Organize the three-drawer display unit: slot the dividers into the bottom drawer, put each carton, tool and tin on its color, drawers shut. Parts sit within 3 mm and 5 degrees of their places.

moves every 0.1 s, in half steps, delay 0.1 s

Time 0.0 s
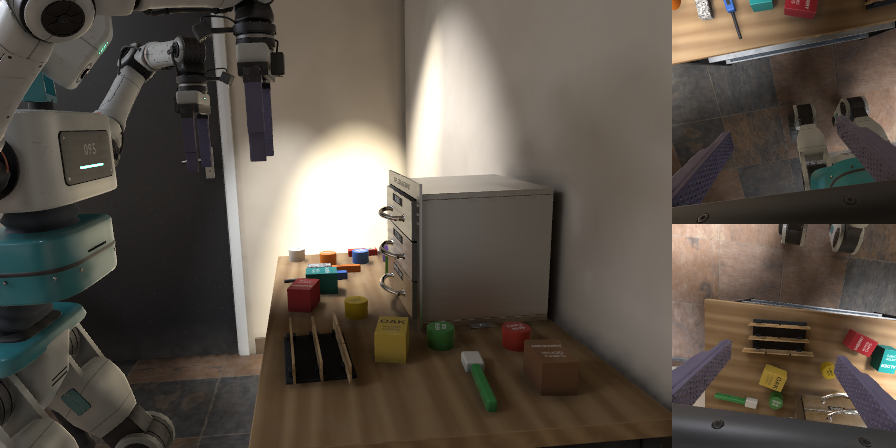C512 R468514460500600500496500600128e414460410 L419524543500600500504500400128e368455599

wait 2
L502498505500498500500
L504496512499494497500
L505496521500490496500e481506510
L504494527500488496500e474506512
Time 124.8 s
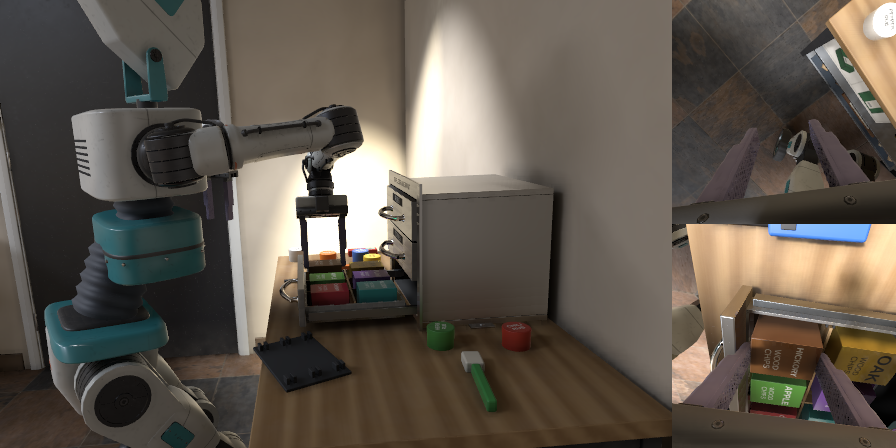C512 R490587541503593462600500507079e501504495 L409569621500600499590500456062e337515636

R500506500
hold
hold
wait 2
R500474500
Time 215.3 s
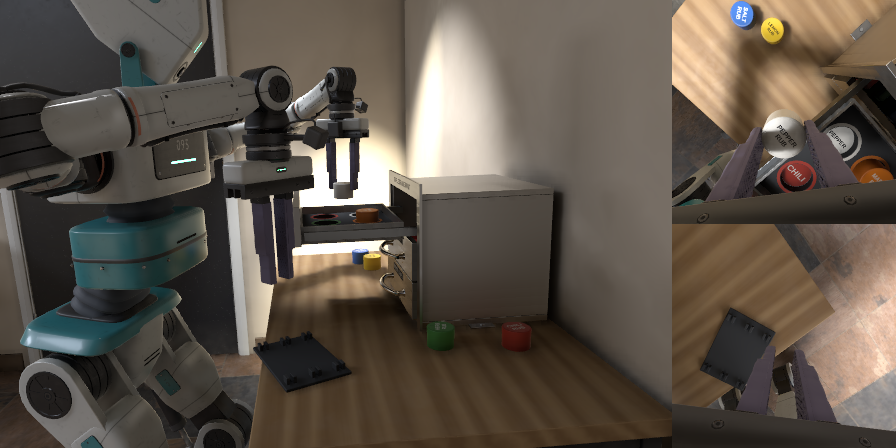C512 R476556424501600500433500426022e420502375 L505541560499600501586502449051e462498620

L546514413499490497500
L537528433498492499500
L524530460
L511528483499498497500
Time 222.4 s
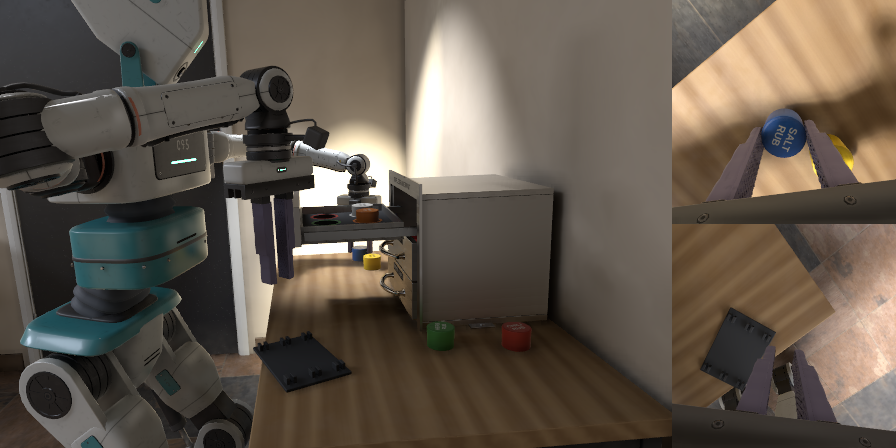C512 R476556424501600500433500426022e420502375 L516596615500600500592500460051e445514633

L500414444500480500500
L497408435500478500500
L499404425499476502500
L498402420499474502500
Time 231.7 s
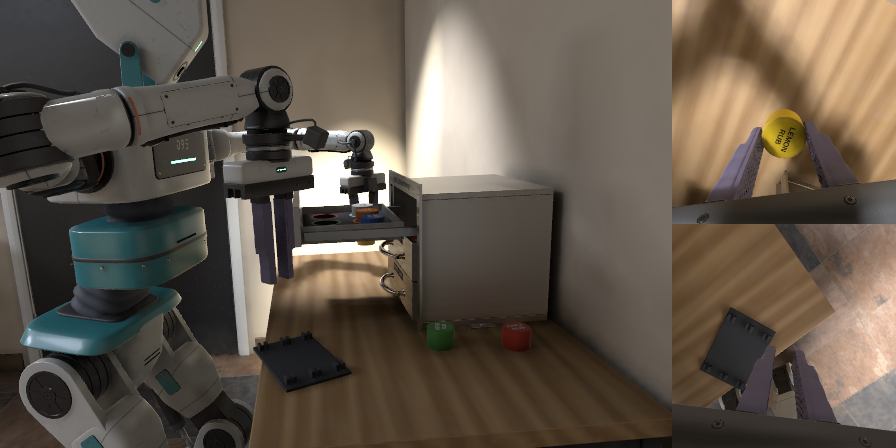C512 R476556424501600500433500426022e420502375 L518577591503600498583499555051e452510629

L467390436e512468490
L466396427e525462480
L468404421501500503500e532460474
L470418416
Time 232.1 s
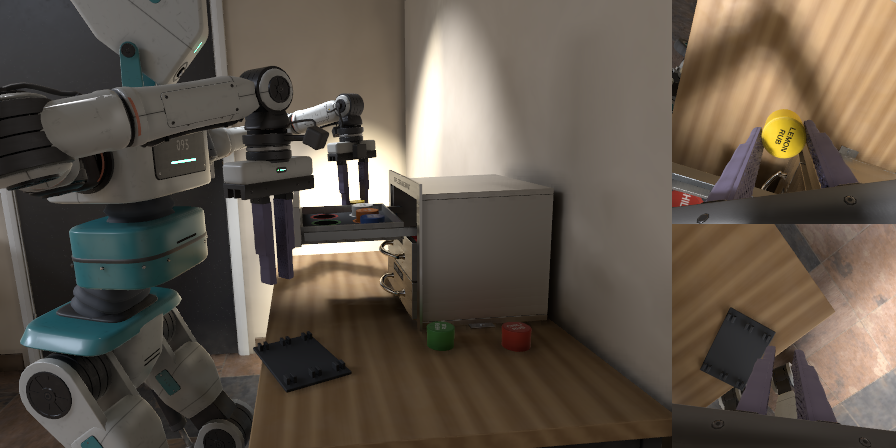C512 R476556424501600500433500426022e420502375 L511554576503600498583498556051e454503627

L472434412
L474450405501500503500
L475464396
L475478386
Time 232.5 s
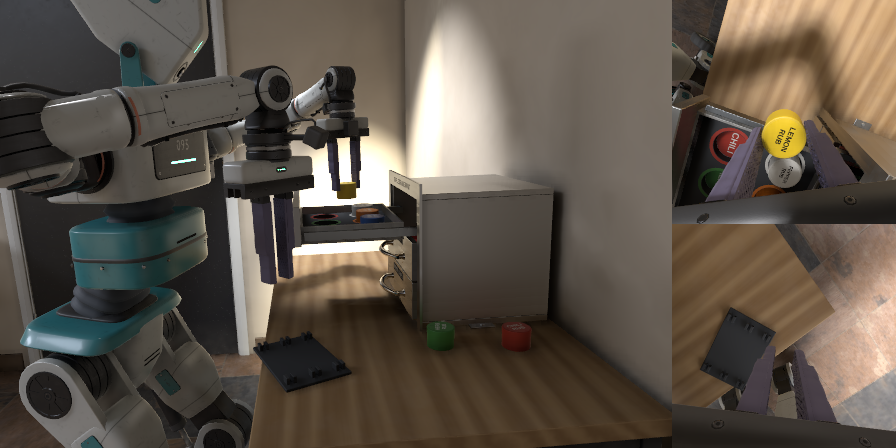C512 R476556424501600500433500426022e420502375 L505540556502600500583499556051e463495619

L474490377e550466425
L476502373499500502500e549468416
L476508373e548478409
L476516377e542486407
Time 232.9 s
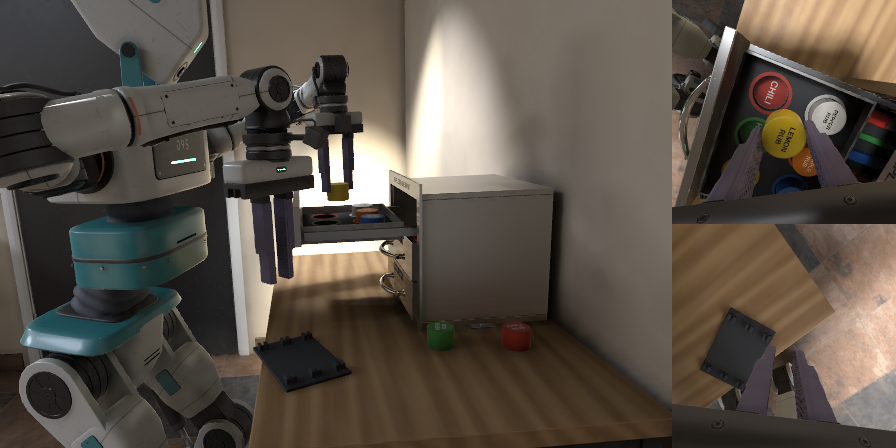C512 R476556424501600500433500426022e420502375 L499539530501600501583499556051e474488602

L480520385e533488408
L484522402e525494418
L489524423e519500434
L494524453
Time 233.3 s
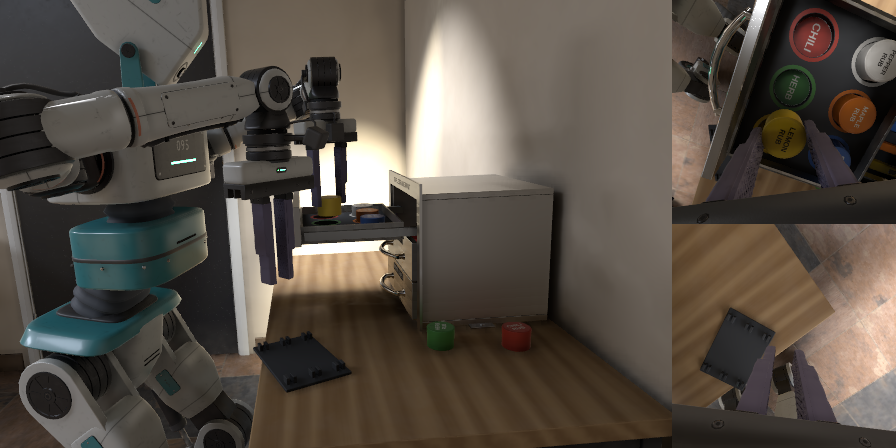C512 R476556423501600500433500426022e420502375 L495543507501600501583499556051e482485581

L498522478
L498514495
hold
hold
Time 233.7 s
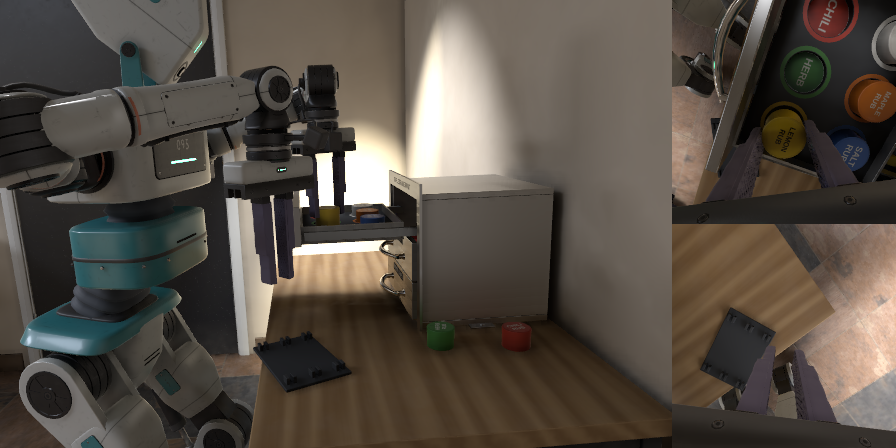C512 R476556424501600500433500426022e420502375 L494547502501600500583499556051e483486576

hold
L502500501
L502504501501500503500
L500508500
L500512500
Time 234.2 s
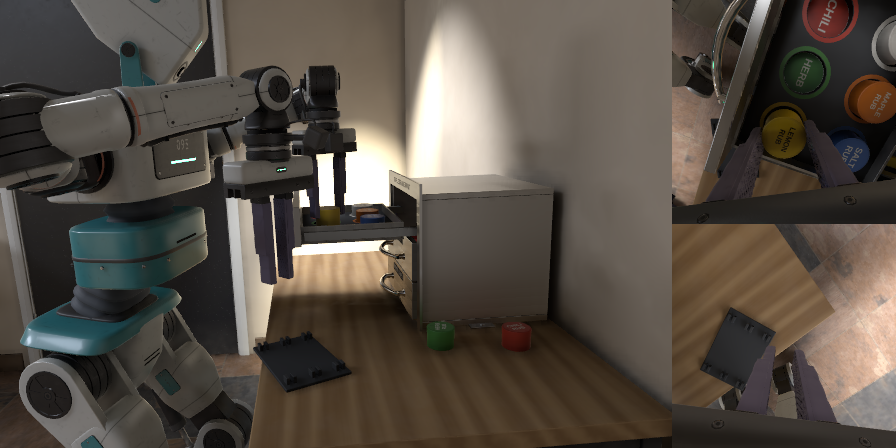C512 R476556424501600500433500426022e420502375 L494548502500600500583500556051e483487576

L500512500
L500510500
L500510500
L500512500
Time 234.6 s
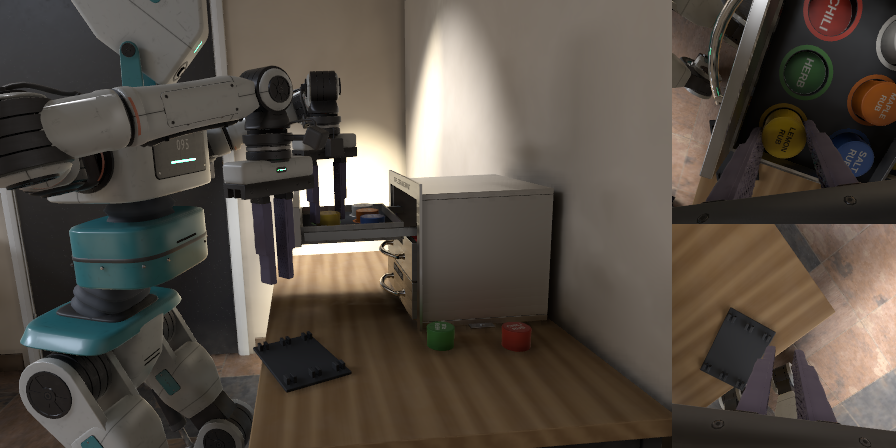C512 R476556424501600500433500426022e420502375 L494550502500600500583500556051e484488576

L500512500
L500510500500500500513
L500506500
hold
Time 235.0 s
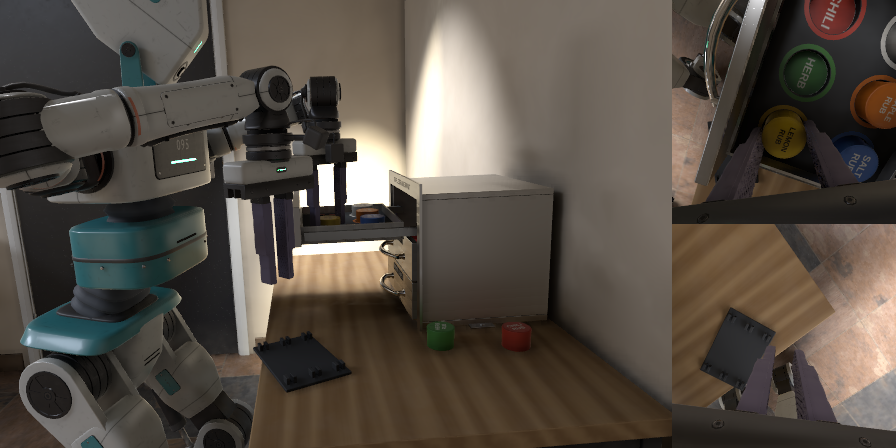C512 R476556424501600500433500426022e420502375 L494553502500600500583500556051e484489576

hold
L500500500
hold
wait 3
R496500473 L500478500
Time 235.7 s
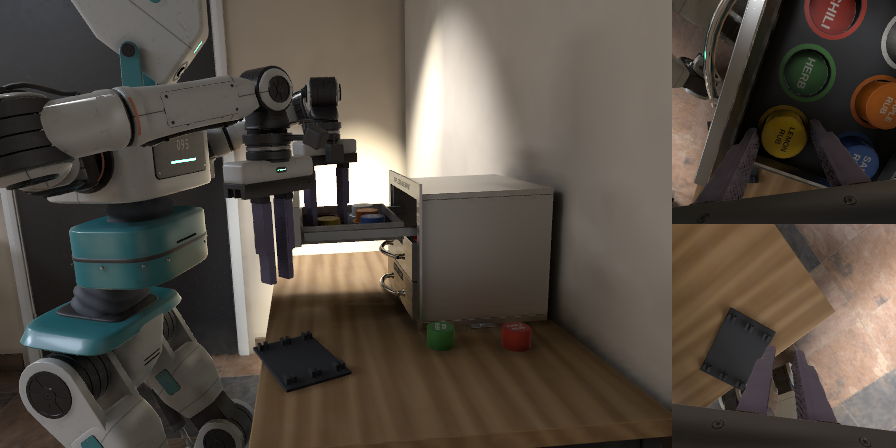C512 R476556424501600500433500426022e420502375 L494553502500600500583500556064e484489576

R490500443 L499456502
R484500423 L500452511
R484500423 L501462526
R489500440499500502500 L504472557
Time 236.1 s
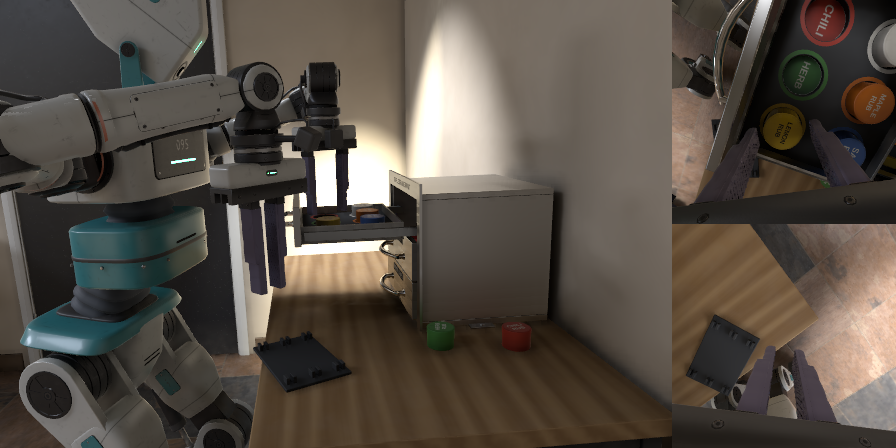C512 R474556411501600500433501426022e412504372 L494545504500600500583500556064e483486577

R494500461 L503482587500502500500
R496498481 L501490610
L497494621501502503500e456512603
L493498624501502503500
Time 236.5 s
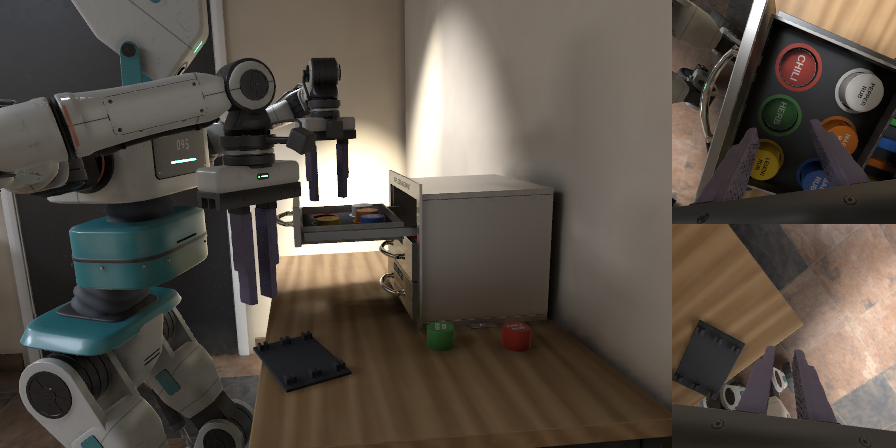C512 R472556404500600500433500426022e407505370 L495541523500600500584500555064e479487593

L491502623501502503500
L488510622501502503500
L481520617
L476534602
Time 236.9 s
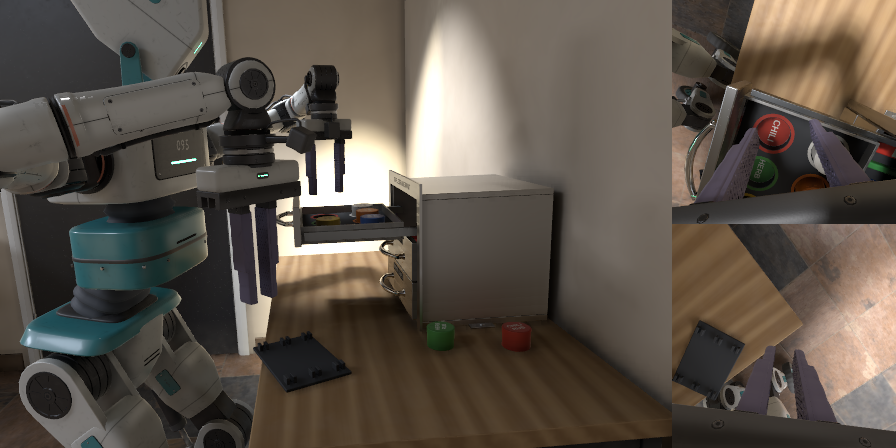C512 R472556404500600500433500426022e407505370 L492542550499600499584501554064e466493615

L472542584502498501500
L472546562503498499500
L472546545501496498500
L480538529
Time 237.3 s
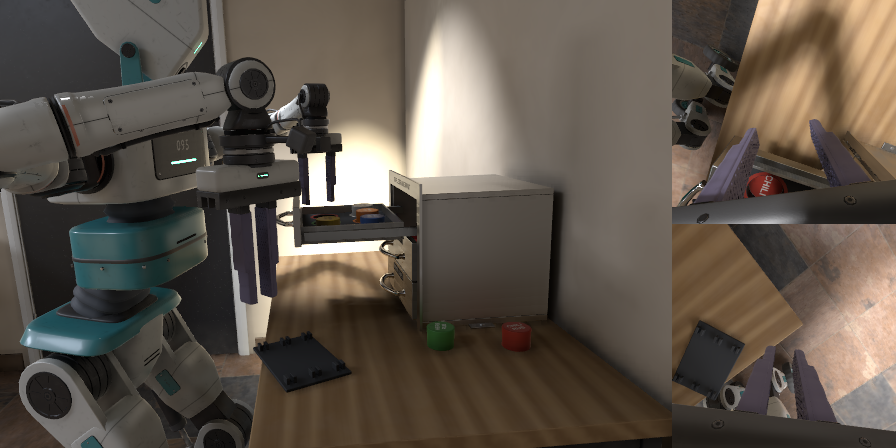C512 R472556404500600500433500426022e407505370 L487551567500600500584500555064e451502629

L487526517
L493512508
hold
L500500500
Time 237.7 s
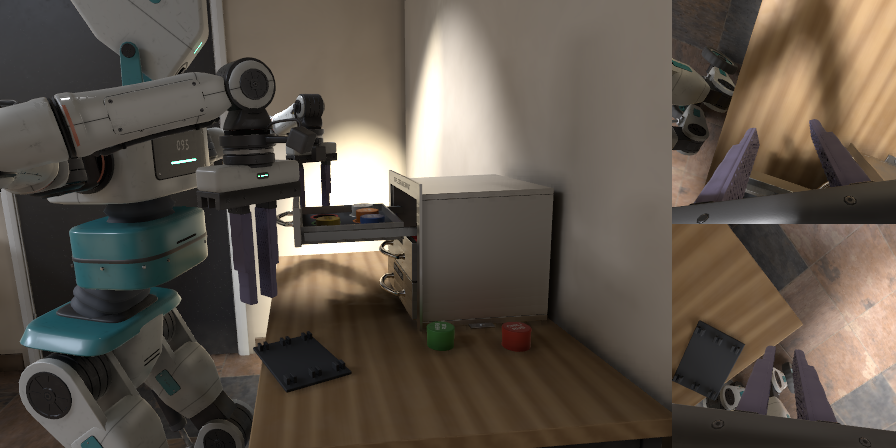C512 R472556404500600500433500426022e407505370 L484556570500600500583500556064e445505632

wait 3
B500500503
B500500513
B500500528
R501500503 L499500502 B500500542
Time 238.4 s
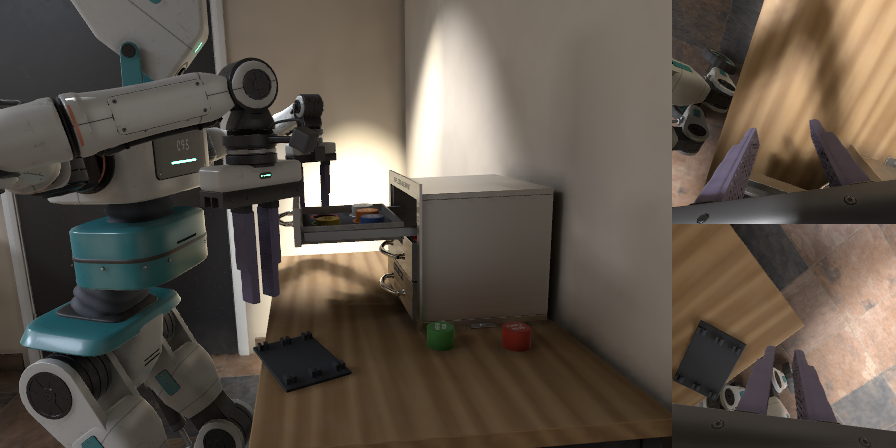C512 R474556405500600500434500425022e409505371 L483556571500600500582500557064e443505633

R503500503 B500500554
L499500502 B500500563
B500500569
L499500502501498498500 B500500572
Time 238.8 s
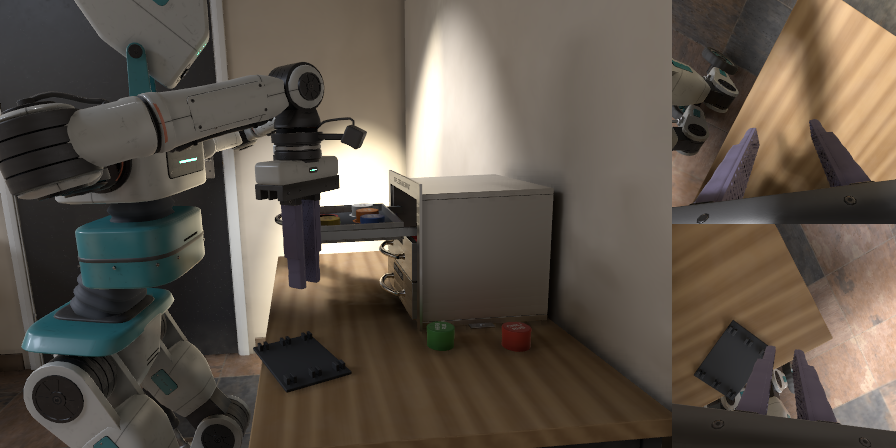C512 R489556420500600500446500416022e430505376 L472556586500600500572501569064e423506641

R500500500 B500500572
L500500500500500500500 B500500568
B500500562
B500500552
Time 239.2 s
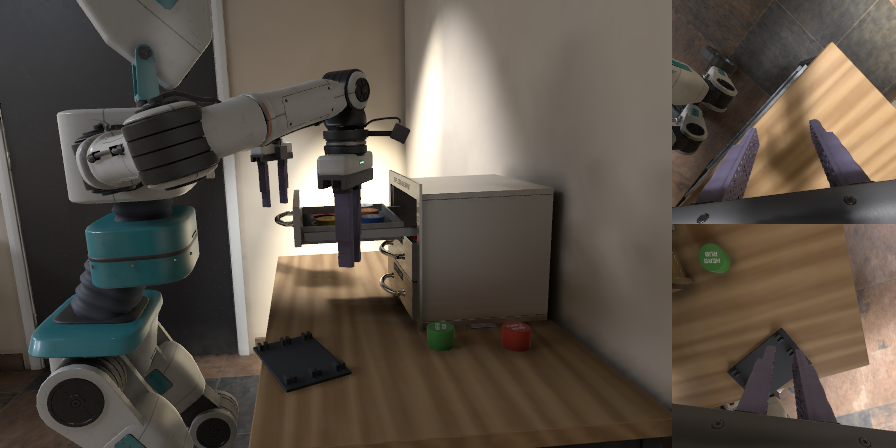C512 R505556444500600500466500406022e457505389 L453556603501600500555500583064e393506645

L501500498 B500500540
B500500527
R499500497 B500500513
L503500499
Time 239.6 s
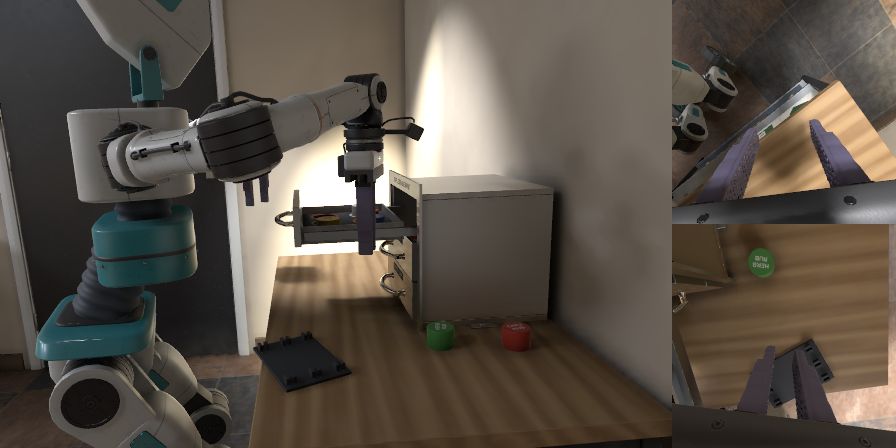C512 R512556460500600500478500402022e472505399 L440556610500600500544500590064e375506645

R499500497
hold
R500500500
hold
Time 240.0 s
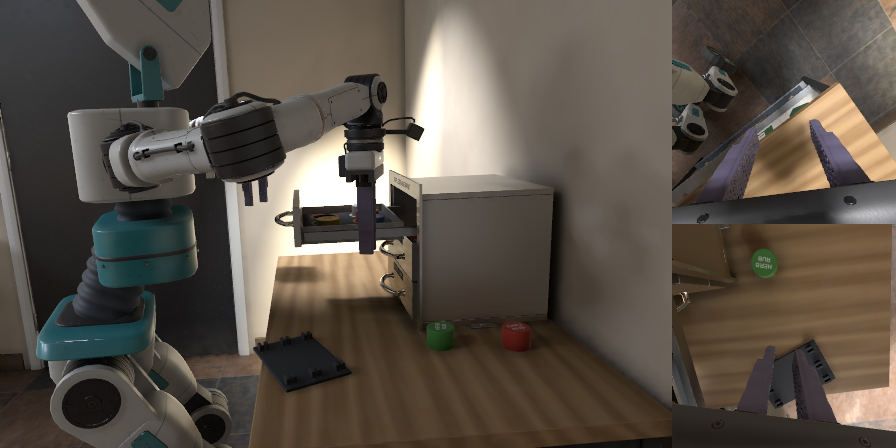C512 R512556460500600500479500402022e472505399 L440556610500600500544500590064e375505645

hold
R520520497504518501540
R545544496507540503540
R570570495509562504540
R586588499509576504540
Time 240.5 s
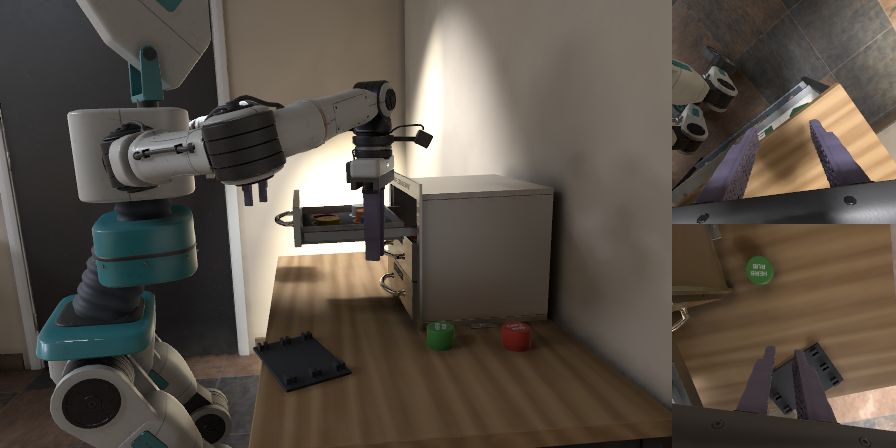C512 R517561460499600503465502406022e472507399 L440556610500600500544500590064e375505645

R593596510503580503532
R589594524497578503500
R578584532492566499500
R561566532490552498500
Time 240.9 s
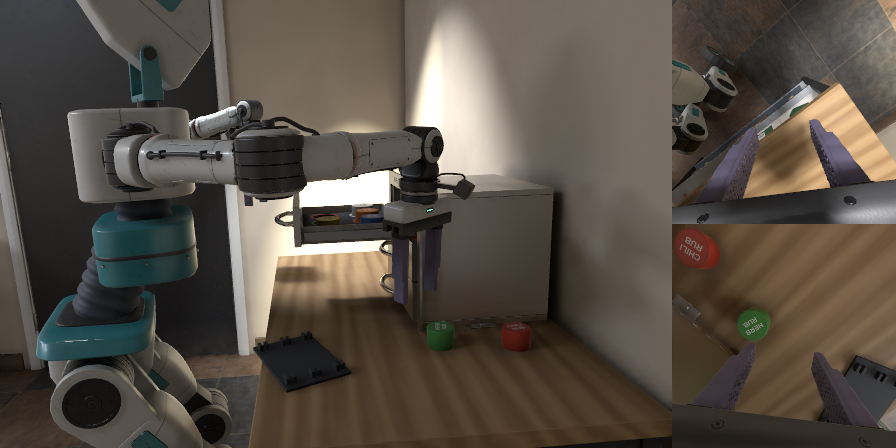C512 R536580461498600506419502441070e480513408 L440556610500600500544500590064e375505645

R542546525493536497500
R528528517495522496500
R514512509497510497500
hold
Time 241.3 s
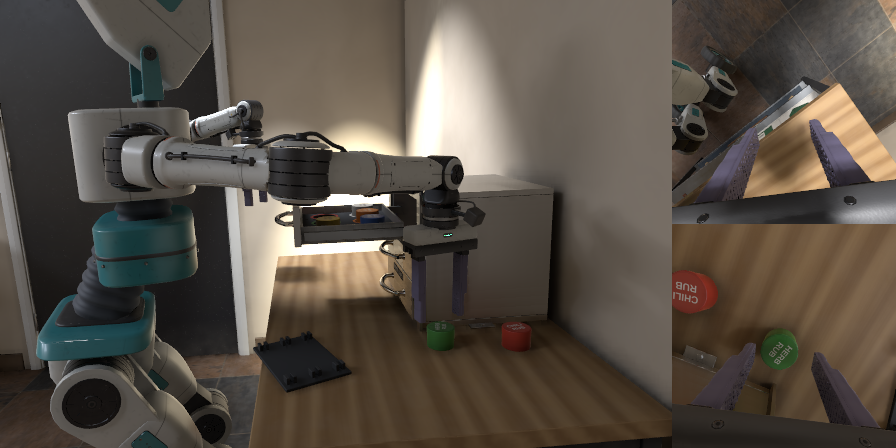C512 R545591467500600501406500467070e487517420 L440556610500600500544500590064e375505645

hold
R500500500
R500504500
R499518502
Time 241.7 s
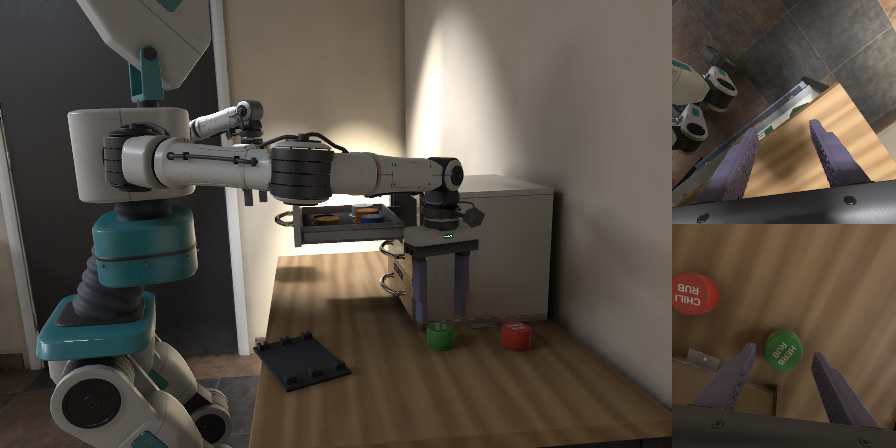C512 R546592467500600500405500468070e487517420 L440556610500600500544500590064e375505645

R499534502e505504508
R499540502e503510508
R502534501500502500475
R500522500
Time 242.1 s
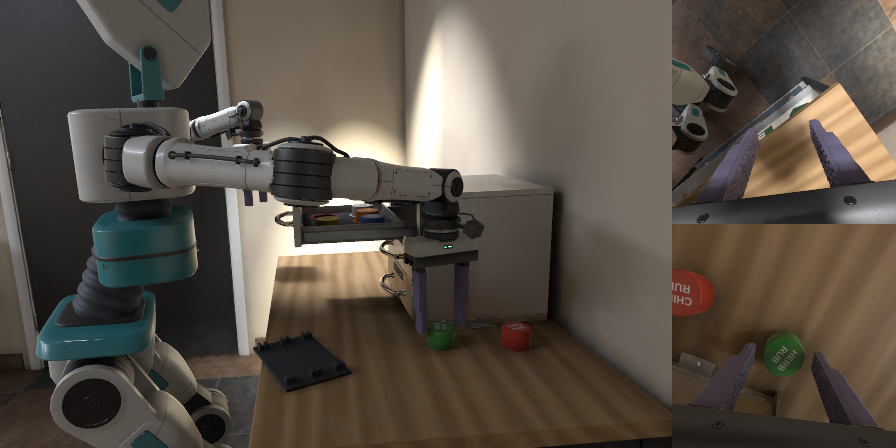C512 R546598467500600500405500468070e488518421 L440556610500600500544500590064e375505645

hold
hold
R500500500
hold
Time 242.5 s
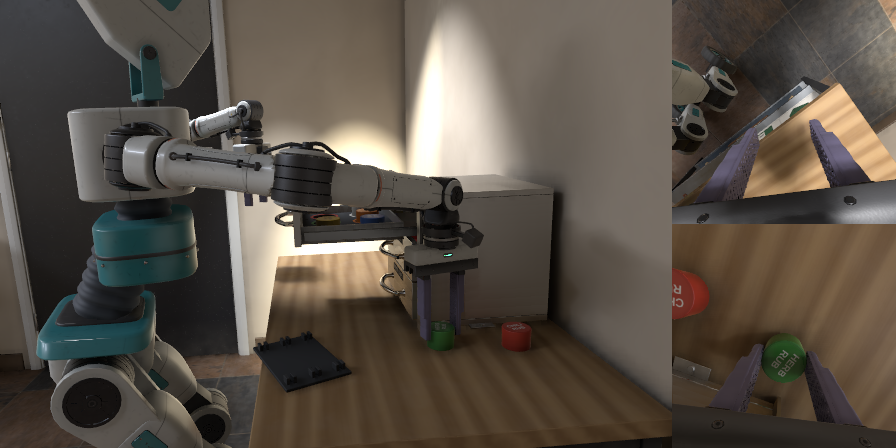C512 R546601467500600500405500469051e488519422 L440556610500600500544500590064e375505645

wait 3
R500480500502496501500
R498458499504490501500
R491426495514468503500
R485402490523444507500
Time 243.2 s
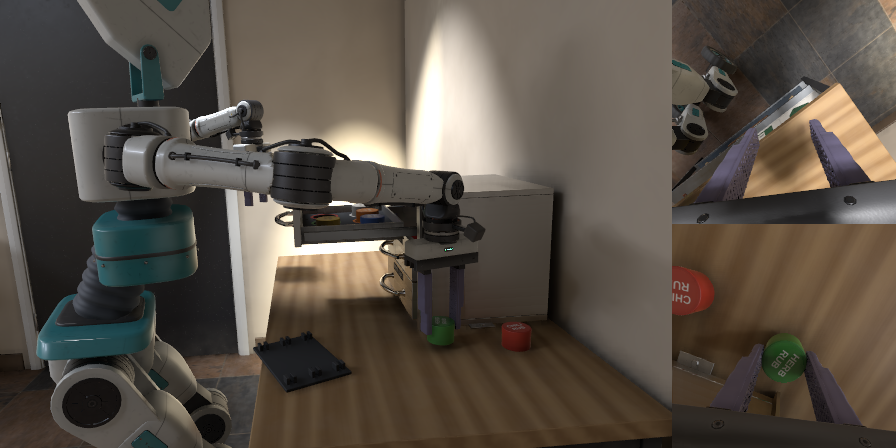C512 R546596467500600501406500465051e487518421 L440556610500600500544500590064e375505645

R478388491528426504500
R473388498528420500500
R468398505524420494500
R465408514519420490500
